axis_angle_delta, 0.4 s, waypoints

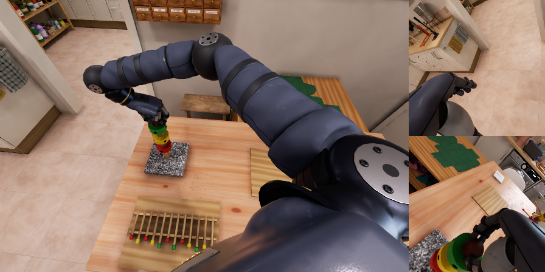R 567 -149 290, 1 0 -100, -45 -89 0, 26, tips 14 25 124, 24 67 125, 6 66 125, -10 43 56, -22 41 51. L 497 384 507, 0 0 -100, -100 0 0, 96, tips 15 12 123, 21 -106 124, 4 -106 125, -13 -107 122, -28 -104 102. Base. Head -35 53. Camera 111 -42 772, 49 -35 -80, -58 -81 0

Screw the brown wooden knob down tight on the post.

right rotation: 0.00 0.00 1.00 19.4; gripper: 3.8; thumb: 0.1 -0.6 0.0; index: 0.0 0.5 0.1; middle: 0.0 0.7 0.0; ring: 0.0 -0.2 0.3; little: 0.0 -0.1 0.2
left position: 0.0 0.0 0.0
base: 0.0 0.0 0.0
head: 0.1 0.0
